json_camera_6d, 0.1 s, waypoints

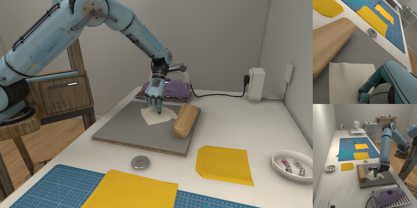R 12 28 850, 5 91 42, -34 41 -85, 0, tips 13 42 125, 17 52 126, 7 45 64, -10 42 58, -21 41 52. Camera 412, -5 -91 -42
{"arm": {"position": [0.012, 0.028, 0.850], "rotation": [0.940, 0.099, -0.326, -0.337, 0.407, -0.849], "gripper": 0.000, "thumb": [0.013, 0.042, 0.125], "index": [0.017, 0.052, 0.126], "middle": [0.007, 0.045, 0.064], "ring": [-0.010, 0.042, 0.058], "little": [-0.021, 0.041, 0.052]}}

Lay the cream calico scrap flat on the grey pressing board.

{"arm": {"position": [0.025, 0.015, 0.880], "rotation": [0.942, 0.092, -0.324, -0.332, 0.410, -0.849], "gripper": 0.000, "thumb": [0.015, 0.049, 0.121], "index": [0.018, 0.043, 0.123], "middle": [0.007, 0.045, 0.064], "ring": [-0.010, 0.042, 0.058], "little": [-0.021, 0.041, 0.052]}}
